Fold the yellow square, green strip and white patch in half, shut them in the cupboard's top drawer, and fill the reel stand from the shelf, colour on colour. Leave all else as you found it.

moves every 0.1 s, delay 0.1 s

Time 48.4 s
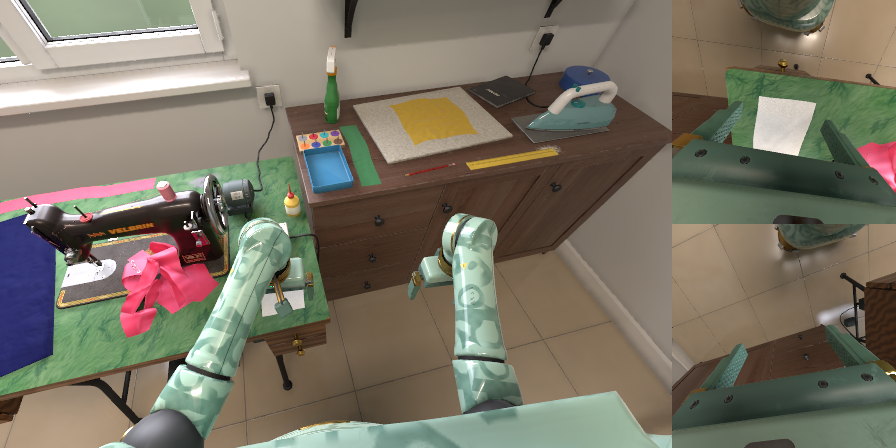C553 R557661324501600501401501487110e549613252 L470657317501600500401501488110e448609249 E493552

hold
E497490
E488465
E477432
E467403
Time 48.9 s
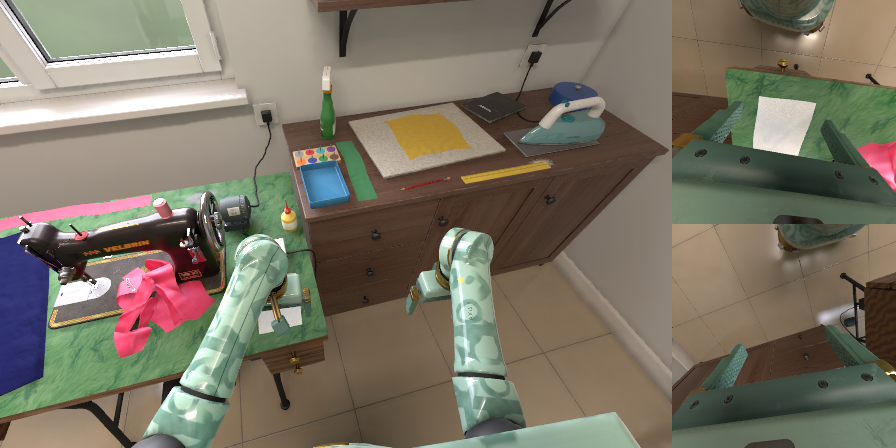C548 R555662324500600501401501485110e548614252 L468659315501600500401501485110e447611246 E491548

E462389
E464394
E472417
E483450
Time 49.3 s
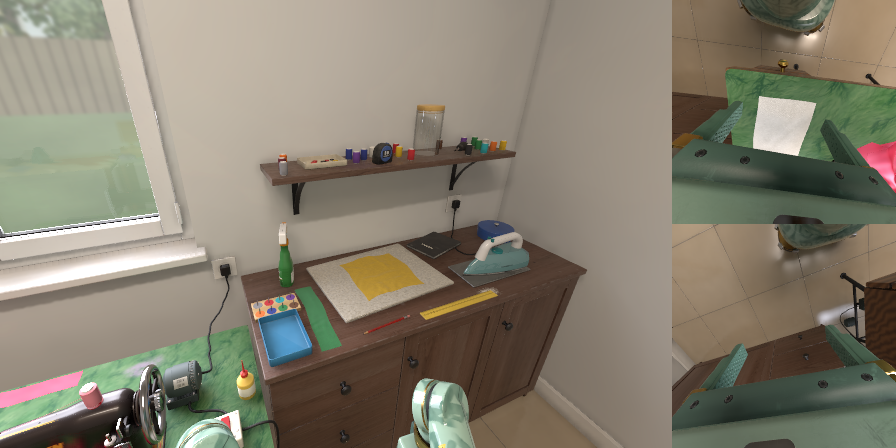C522 R540673328500600501405501470110e544625255 L455669306501600500404501470110e445622235 E482522

hold
hold
hold
hold
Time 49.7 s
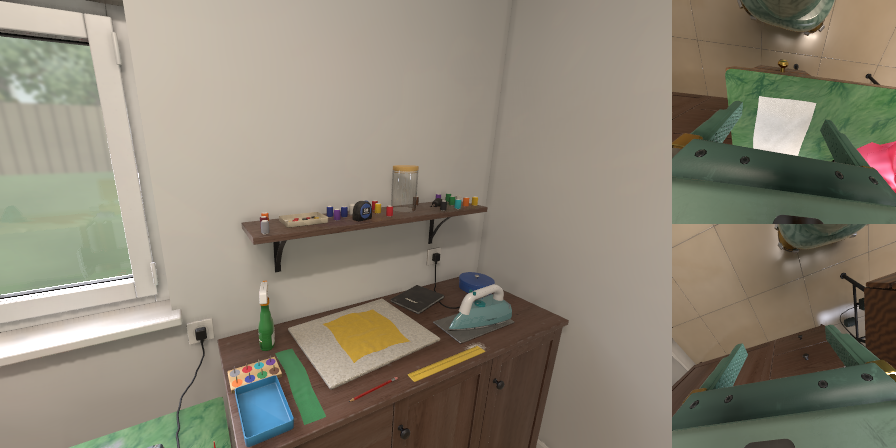C515 R535676330500600501406501466110e543628257 L452673304501600500406501467110e445625232 E480515

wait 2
L500500500500501500500
L499500501500503500495
L499500502500507500500
L498500503500510500491
L497500504500512500500
